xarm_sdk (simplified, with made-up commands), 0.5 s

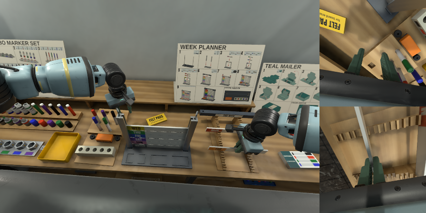R 388 -326 61, 0 0 -100, 100 0 0, 5. L 501 198 141, 0 0 -100, -54 84 0, 37. Base. Head 4 48. Camera 112 5 626, 67 5 -74, 7 -100 0
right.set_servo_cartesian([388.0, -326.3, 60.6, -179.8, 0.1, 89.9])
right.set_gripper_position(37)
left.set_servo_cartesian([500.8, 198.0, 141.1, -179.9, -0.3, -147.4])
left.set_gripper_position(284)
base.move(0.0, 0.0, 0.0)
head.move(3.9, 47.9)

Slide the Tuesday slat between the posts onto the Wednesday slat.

right.set_servo_cartesian([363.4, -266.4, 157.4, -180.0, 0.1, 89.8])
right.set_gripper_position(0)
left.set_servo_cartesian([500.6, 198.1, 141.4, -179.9, -0.2, -147.3])
base.move(-0.1, 0.0, 0.0)
